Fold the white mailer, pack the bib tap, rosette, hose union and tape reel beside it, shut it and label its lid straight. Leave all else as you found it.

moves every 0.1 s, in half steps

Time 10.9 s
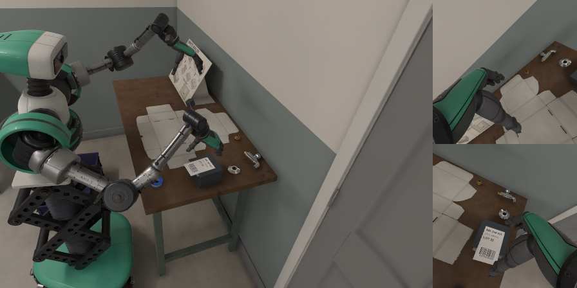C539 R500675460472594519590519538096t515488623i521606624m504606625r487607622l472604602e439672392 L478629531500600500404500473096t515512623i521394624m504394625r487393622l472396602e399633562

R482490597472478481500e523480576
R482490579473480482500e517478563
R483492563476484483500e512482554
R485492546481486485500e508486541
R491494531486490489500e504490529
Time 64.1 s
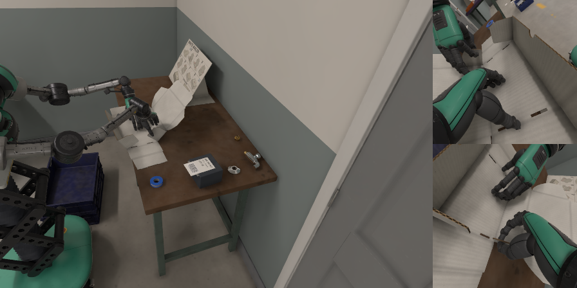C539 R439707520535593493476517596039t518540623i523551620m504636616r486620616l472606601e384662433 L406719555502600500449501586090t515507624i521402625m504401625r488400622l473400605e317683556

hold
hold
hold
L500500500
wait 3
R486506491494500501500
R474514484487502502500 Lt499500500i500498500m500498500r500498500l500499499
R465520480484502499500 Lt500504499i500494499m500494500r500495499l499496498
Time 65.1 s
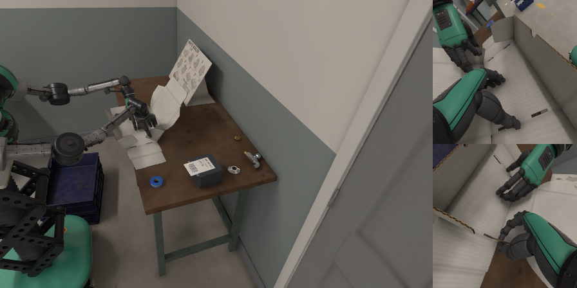C539 R436709518534593487476522595039t518540623i523551620m504636616r486620616l472606601e385663432 L406719555502600500449501586092t515507624i521400625m504400625r488399622l473400604e317683556

R464522483482504500500 Lt500507498i500492498m500491499r500492499l499494496
R468524485478504500500 Lt500507498i500493498l500495497
R472526490477504498500
R483524493484502499500 L496494500500500504500l500496498
R492522497 L492484502
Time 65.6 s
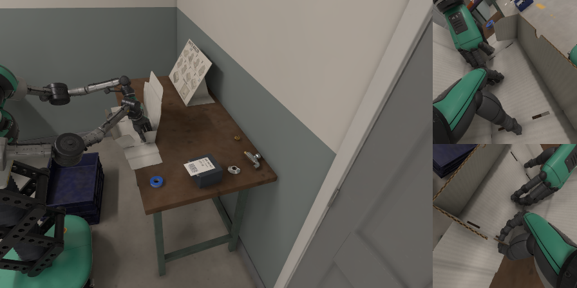C539 R430714515535590474479535591040t516539623i523551620m504636616r486620616l472606601e384665432 L406718555500600500449500586096t515515622i521392623m504392624r487392621l472395602e318683556

R498524496 L487456509499494503500l499498499
R500528496m501501500 L480430522497488499500
R501526497m502500501 L467412537496486497500
Rm504498502 L458416544496484497500
R500524500m506497503 L448438547497480499500
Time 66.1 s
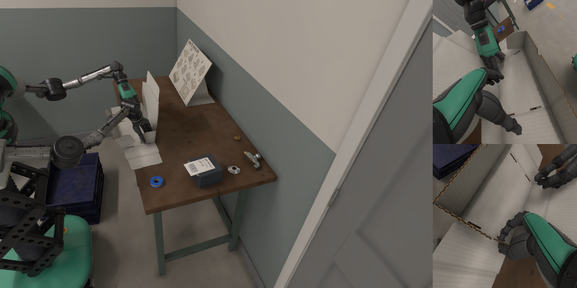C539 R429715515535591477479532592039t516539623i523551620m502635616r486620616l472606601e384666431 L398700561502600498440503580096t515514622i521392623m504392624r487392621l472394601e312680562

Rm507497503 L438462545496474500500
L421482534496470500500
L405490522497468499500
L396496508498468501500
L392498499498470501500
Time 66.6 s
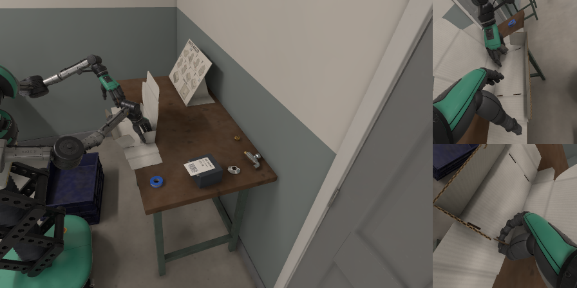C539 R429715515534591478479531593039t516539623i523551619m503635617r486620616l472606601e384667431 L375695567504600498421505561096t515514622i521392623m504392624r487392621l472394601e286681568

L393502494498472501500e369506486
L393506494499472503500e387524464
L396522495500474504500
L403540496502478508500
L431556497501484511500
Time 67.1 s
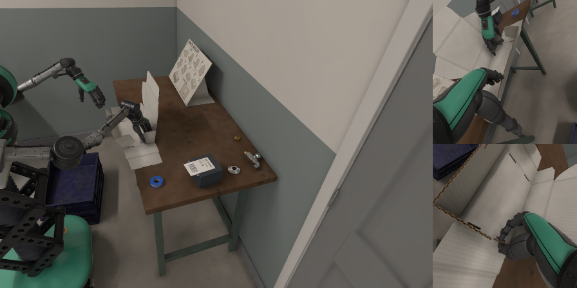C539 R429715515534591478479531593039t516539623i523551619m503635617r486620616l472606601e384667431 L349699564503600500410503543096t515515622i521392623m504392624r487392621l472394601e258688558

L462562500500488509500
L487566502
L500568504
L508568507
L513566507
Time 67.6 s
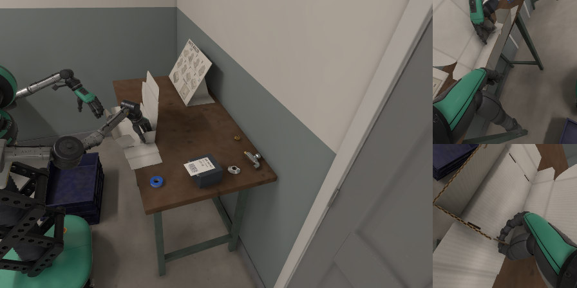C539 R429715515534591478479531593039t516539623i523551619m503635617r486620616l472606601e384667431 L346715564500600500408500539096t515514622i521392623m504392624r487392621l472394601e252693550

L509544504
hold
hold
hold
hold
L505502504
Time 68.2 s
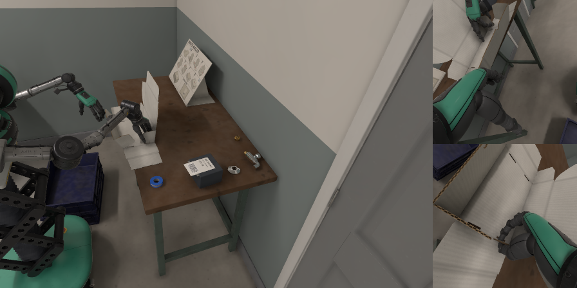C539 R429715515534591478479531593039t516539623i523551619m503635617r486620616l472606601e384667431 L347719564500600500408500539096t515515622i521392623m504392624r487392621l472394601e251694548

L507504505
hold
L505502504
hold
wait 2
R503526496488502499500 L497498495500494500500
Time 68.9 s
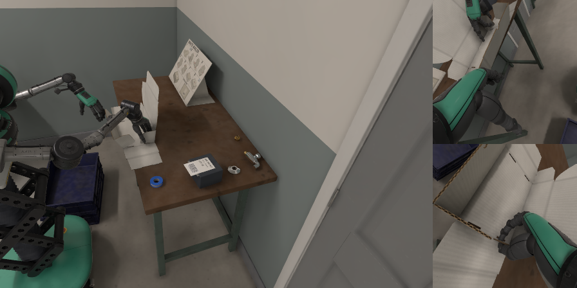C539 R429715515534591478479531593039t516539623i523551619m503635617r486620616l472606601e384667431 L347719565500600500408500539096t515514622i521392623m504392624r487392621l472394601e252694549

R500526496491502500500 L497492490499490498500
R500528496491502500500 L520478503498492496500
R500528496491502500500 L549466524497498495500
R501528497493502499500m501501498 L570466536497504495500
R501528497494502501500 L580476538498508496500
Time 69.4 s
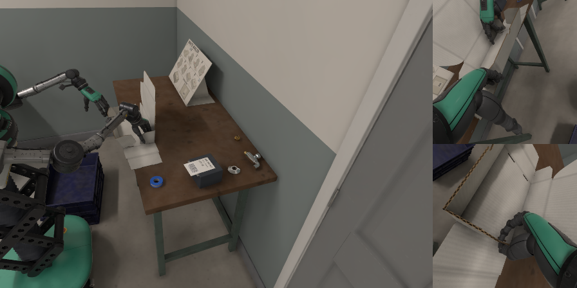C539 R429716515535592481481527594039t516539623i523550619m503636616r486620616l474607600e385669428 L356713568504600498407504537096t515515622i521392623m504392624r488392621l472395602e257693553

Rm502503497 L587494534498516496500l500499499
Rm505502498 L591508528499520498500
Rm509501500 L583516500499524498500r500499500
Rm511497503 L571516472501526497500m499497500l499497498
L554516452501526497500m499497500
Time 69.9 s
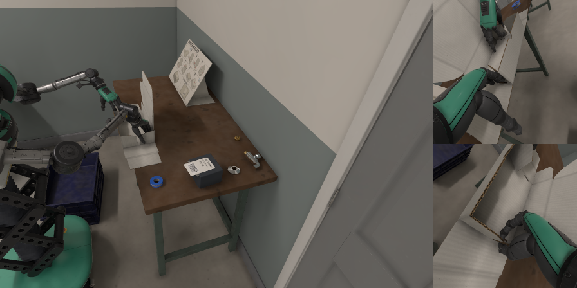C539 R429716515534592481482527595040t516539623i523550619m501637614r486620616l473606600e385669427 L375714568504600497416505553096t515514622i519396625m504392625r487391621l472396602e276689562

Rm504499502 L537518445500524500500i503492497m500499500
Rm507498503 L516518449500520500500i503495498
Rm509495505 L503518458500516500500
Rm511494505 L500508487500506500500
Rm511493505 L501498520500494500500
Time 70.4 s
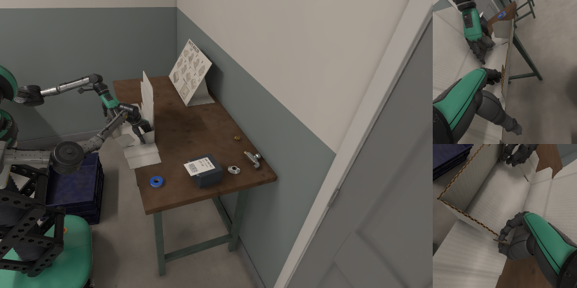C539 R429716515534592481482526595040t516539623i523550619m502637616r486620616l473606601e385669427 L378717559504600497423505563096t515515622i522390622m504391624r487391621l472395602e281691561

Rm510492505 L490486550498482501500
L477484568498476501500i500501501
L466486574500474500500i500502501
L469494575500474500500
L499500581500480500500i499502501
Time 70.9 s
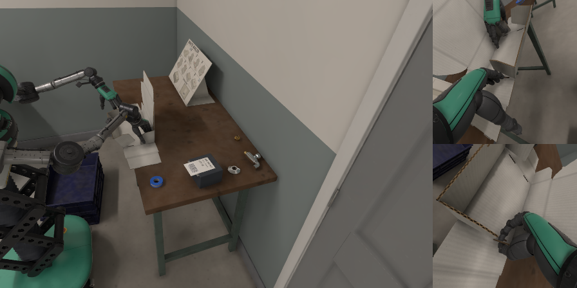C539 R429716515534592481482526595040t516539623i523550619m502637616r486620616l473606601e385669427 L371713575505600497411506546096t515515622i522391623m504391624r487391621l472395602e274688563

R501522497 L532506594500486500500
L555508602501488502500
L559508602501486502500
L570508592503486501500
L579508574502490499500
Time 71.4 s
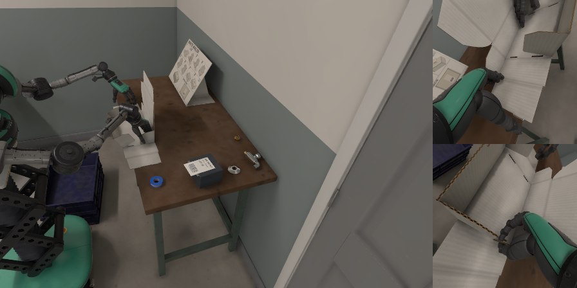C539 R429716515534592481482526595040t516539623i523550619m502637617r486620616l473606601e385669427 L385715599504600497407505536096t515514622i521392623m504391624r487391621l472395602e292683566

L580506538
L571504502
L549504473
L521502458
L489502447500504500500
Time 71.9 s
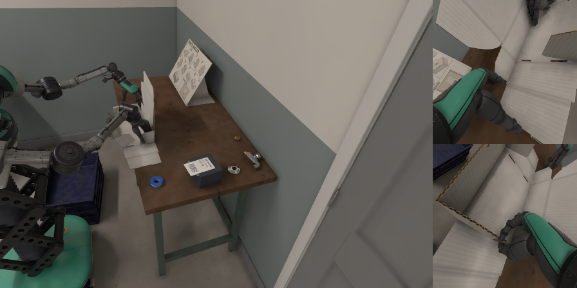C539 R429716515534592481482526595039t516539623i523550619m502636617r486620616l473606601e385669427 L395715598505600499406505534096t515514622i515402626m504391624r487391621l472395602e305681564

L467502440500508500500i503491497
Rm503502498 L464504435498514501500i505485495
Rm505504495 L471504439498518501500i504490496m502501500l500498499
Rm507505494 L487504435498520501500i503492496
Rm510502497 L499502428500520500500i503493496l500499499
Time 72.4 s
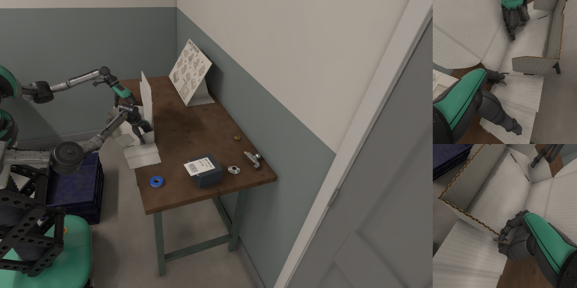C539 R429717515534592481482527595041t516539623i523550619m502640612r486620616l474607600e385669427 L388715582505600498411506545096t515515622i525392623m501394625r487391621l472394601e293686564

Rm511499501 L504502421500520500500i500493496
Rm511495505 L507504418499520503500i498496497m506496499
L517504424499522503500i493499498m509494499
L529502442498522501500i496501500
L543502466498522501500i498502500m502497499
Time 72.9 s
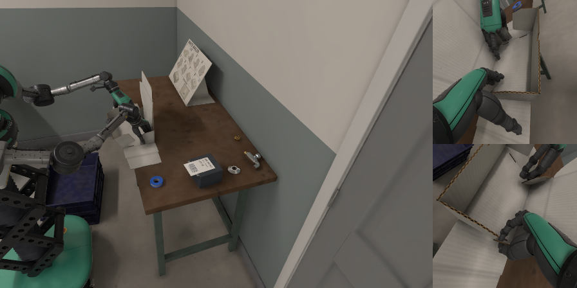C539 R429716515534592481482526595041t516539623i523550619m503640613r486620616l474606601e385669427 L392715564504600497419505559096t515514622i521392623m506391624r487392621l472394601e294689561

L545502483498520501500m499500500
L509502504500502500500m498501500l500501501
L464502525500484500500i500497499
L459502560500474500500l500499500
L478502583499476498500
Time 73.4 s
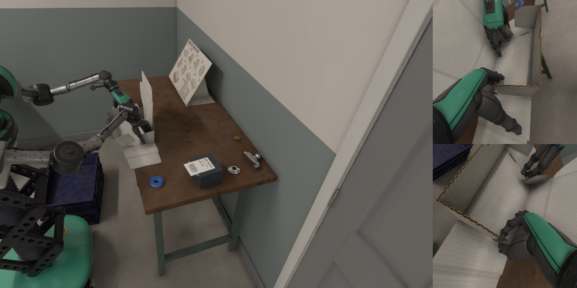C539 R429716515534592481482526595041t516539623i523550619m504640613r486620616l474606601e385669427 L390715570505600497416506554096t515514622i521393624m505391624r488391621l472394601e294689562

Rm501495504 L481502586498474496500m499500500
Rm501491506 L464502570495472491500
Rm502490507 L441496551493468486500
L432490537492468484500
Rm505490507 L453492522495478489500
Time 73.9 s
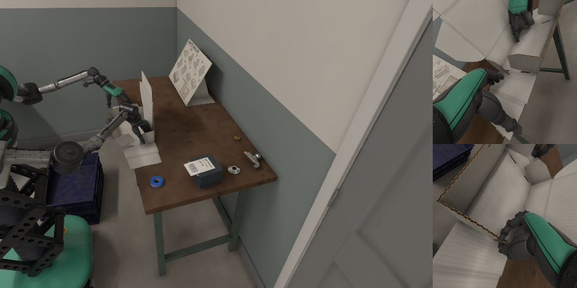C539 R428716515534592481481526595041t516539623i523550619m502639614r486620616l473606601e385669427 L378713584516599495406517531096t515514622i521392623m504391624r488391621l472395602e278689562

Rm507489507 L484498508
hold
L505502502501500502500
hold
Rm503496503
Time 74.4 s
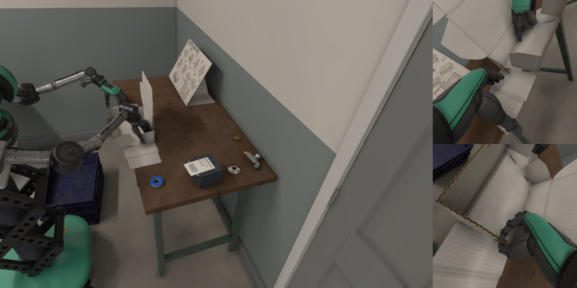C539 R428716515534592481481526595040t516539623i523550619m503638614r486620616l473606601e385669427 L377713584517598495406517529096t515514622i521392623m504391624r488391621l472395602e275690562

Rm504494504
Rm505492505 L503502501
Rm507490507 L502504499
Rm508489507
Rm509488507
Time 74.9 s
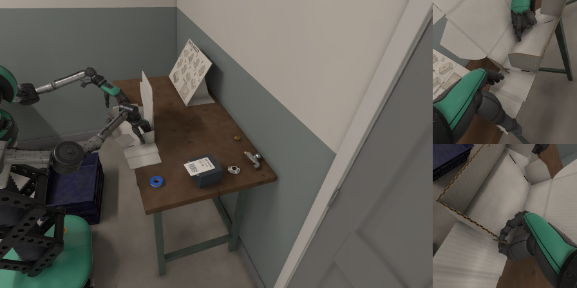C539 R428716515534592481482526595041t516539623i523550619m503639614r486620616l473606601e385669427 L377713584517598495406517529096t515514622i521392623m504391624r488391621l472395602e275690562

hold
hold
hold
L472496507500486496500t500505497i500493496m500496497r500495497l499494496
L441492512497470490500t500510495i500491495m500490494r500493495l500493495
L424496510498460487500t499514491i500485489m500487491r500489492l500490492e407532446
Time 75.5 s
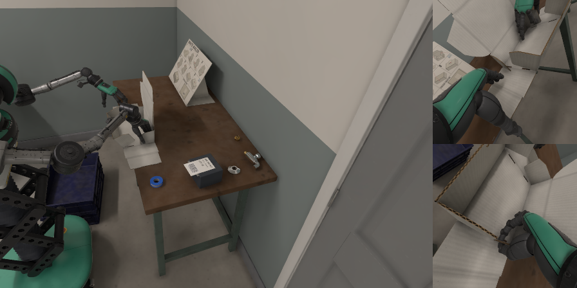C539 R428716515534592481482526595040t516539623i523550619m503638614r486620616l474606601e385669427 L374712585519598496405519523096t516517621i521390623m504389622r487388619l472392599e267691559

L426504504498460487500t502516488i500481486m500483488r500483487l499489489e420540431
L428514496500462487500t499511490i500487489m500487490l497488487
L427524490499464485500t500506494i500492493
L426540482500464482500t499503497r500497497l498494493
L431554479502466481500i500499498
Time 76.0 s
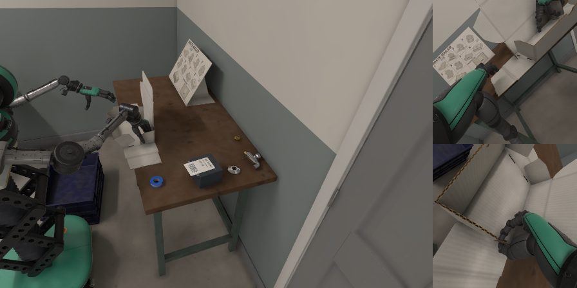C539 R428716515534592481482526595040t516539623i523550619m503638614r486620616l474606601e385670427 L355715584533594503406533491096t515535608i521371608m504370608r487370605l470378587e248701536

L454568481504472482500
L480578488505478484500t500500499
L501592493503484485500
L509596500504488487500
L513578504504492491500
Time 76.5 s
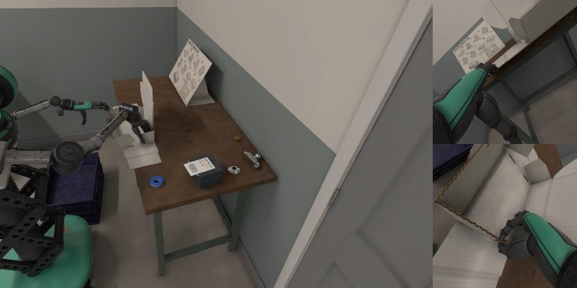C539 R428716515534592481482526595040t516539623i523550619m503638614r486620616l474606601e385670427 L348735581546587515417549473096t515536606i521370607m504369608r487369604l470376584e244706513

L517552507502494495500
L526528511501498497500
L532520515
L541514519
L545512517e540516517
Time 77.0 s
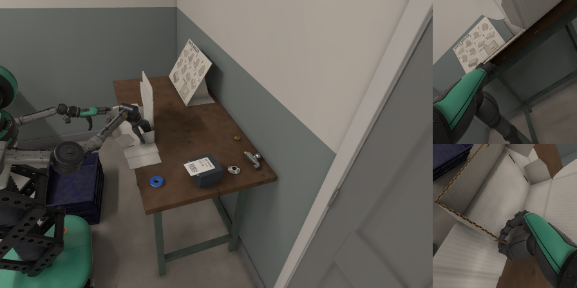C539 R428716515534592481482526595040t516539623i523550619m503638614r486620616l474606601e385670427 L354744584549586517419551472096t515536606i521370607m504369608r487369604l470376584e249709515

L533506512
hold
hold
L501500502
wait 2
L501490506t500497503i500503503m500503503r500503503l501503504
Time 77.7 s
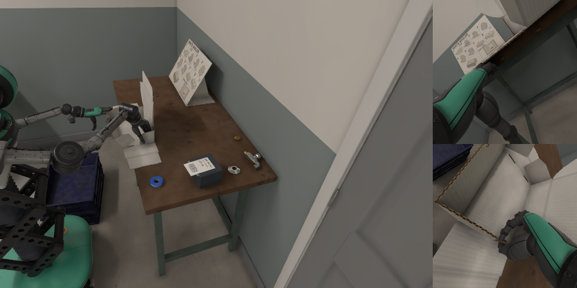C539 R428716515534592481482526595040t516539623i523550619m503638614r486620616l474606601e385669427 L358744585549586517419551472096t515536606i521370607m504369608r487369604l470376584e253711516

L500478509t500492507i500508507m500509507r500508507l502508508
L501466511t500489510i500512510m500513510r500512510l502511511
L503460505t500490507i500512509m500512509r500512509l501512510
L505452502496498497500t500493505i500513508m500512508r500512508
L507444496495496496500t500495503i500508505m500505503r500510506l500505503
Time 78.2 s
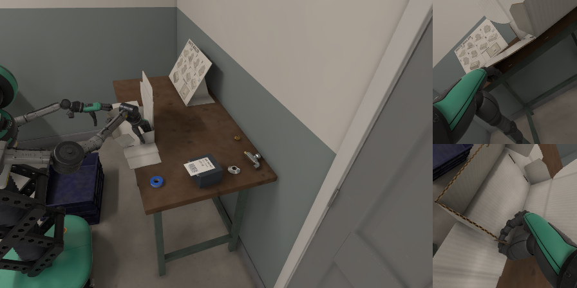C539 R428716515534592481482526595040t516539623i523550619m503638614r486620616l474606601e385669427 L358735586549586517419552471096t515524616i521386619m504386621r487385617l473393600e253710517

L510436493495496496500t500496502i500505503m500505503r500505503
L513432486494496496500t500496502i500504502m500503502r500503502
L519430481490494494500t500494504i500503502
L525432474487490493500t500497501i500505502m500501500l499497498e514508497
L532434466487488493500t500483504i500511504m500505501e515506499
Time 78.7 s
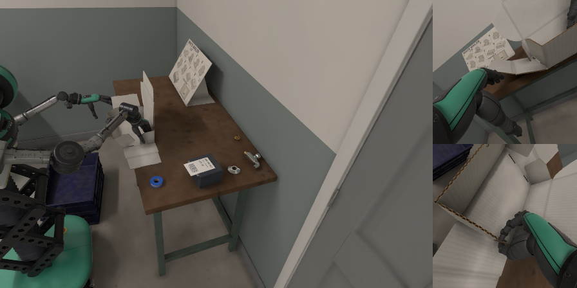C539 R428716516534592481482526595040t516539623i523550619m504638614r486620616l473606601e385669427 L361719582552584514424553463096t515516621i521394624m504393624r488391621l473397603e255712516

L539436458486488494500t500499501i500498500m500499500l499496498e517506502
Rm501497502 L542442454485490492500t500502500i501493498e523508497
Rm501496503 L539452453485490492500i501490496e521508501
Rm502494505 L534460453485488492500i501494497e513504503
L531464455485488492500i501496498e508502507
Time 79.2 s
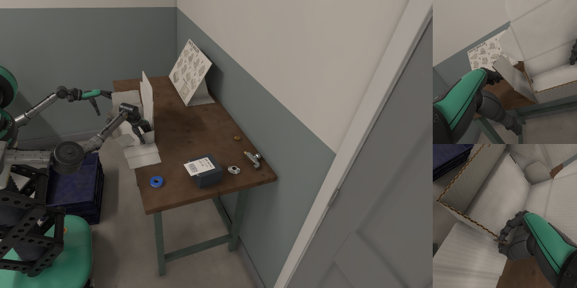C539 R428716515534592481481526595041t515539623i523550619m502639614r486620616l473607600e385670427 L370705570556582509432552449096t515515622i521393624m504392625r488391621l472394601e260714516

Rm505492506 L529472460485490492500e509502509
Rm507489507 L528480467486494494500i501494497e517506502
L527488475491498496500i501494497e519504502
L529492483495500498500i501494497e519502506
L538498499i501495497e530504518
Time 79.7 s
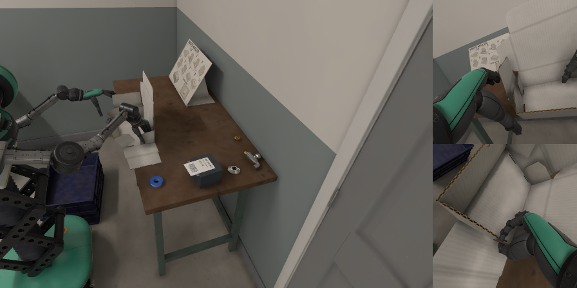C539 R428716515534592481481526595041t516539623i523550619m503639615r486620616l473606601e385669427 L376699562560580504437550440096t515514622i521392623m504392625r488391621l472394601e264714517

L550500515i501496497e545506526
L556502521i501495496
L552500514i501494496
L541496497501502502500
L534494478504506503500t501498501
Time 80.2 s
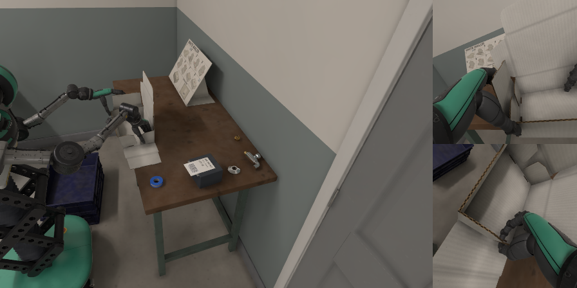C539 R428716515534592481482526595041t516539623i523550619m503638615r486620616l473606601e385669427 L387699564560580504437550441096t514516621i521386619m504392625r488391621l472394601e275715522

L528496472507510505500t501495502i500500499m500501500r500504501l500503502
L527500473512516510500t501490503i500504502m500502500
L523508479516522514500t501486503i500507503m500504500
L520514483520526517500t502491502i500505502m500502500
L518520486522526520500t502496501i501502501m500501501
